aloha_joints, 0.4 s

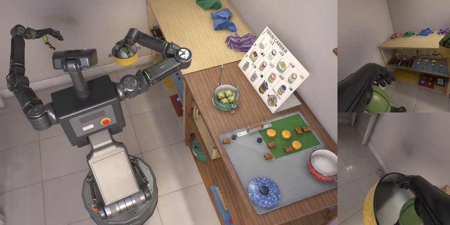R joints 112 84 -97 128 86 -67 27, 400 -296 1002, -2 1 -100, 94 34 -1, 96, tips 13 -9 122, 21 116 118, 4 112 120, -12 117 116, -27 113 96. L joints 81 16 -41 52 92 -83 -16, 606 39 1067, -23 -39 -89, -60 78 -19, 60, tips 15 -9 125, 21 -85 125, 4 -84 125, -12 -85 122, -27 -87 109. Torso joints 369. Base. Camera -1005 -6 2286, 56 -22 -80, -41 -91 -4
[1.407, 0.276, -0.724, 0.912, 1.614, -1.440, -0.275, 0.63, 0.015, -0.009, 0.125, 0.021, -0.085, 0.125, 0.004, -0.084, 0.125, -0.012, -0.085, 0.122, -0.027, -0.087, 0.109, 1.948, 1.471, -1.690, 2.233, 1.494, -1.172, 0.469, 1.00, 0.013, -0.009, 0.122, 0.021, 0.116, 0.118, 0.004, 0.112, 0.120, -0.012, 0.117, 0.116, -0.027, 0.113, 0.096, 0.369, 0.000, 0.000, 0.000]

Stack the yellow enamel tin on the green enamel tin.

[1.407, 0.276, -0.724, 0.913, 1.614, -1.440, -0.274, 0.63, 0.015, -0.009, 0.124, 0.021, -0.085, 0.125, 0.004, -0.085, 0.125, -0.012, -0.086, 0.122, -0.027, -0.086, 0.109, 1.964, 1.460, -1.669, 2.227, 1.514, -1.201, 0.479, 1.00, 0.015, -0.023, 0.116, 0.021, 0.116, 0.118, 0.004, 0.117, 0.118, -0.013, 0.119, 0.114, -0.028, 0.116, 0.093, 0.369, 0.000, 0.000, 0.000]
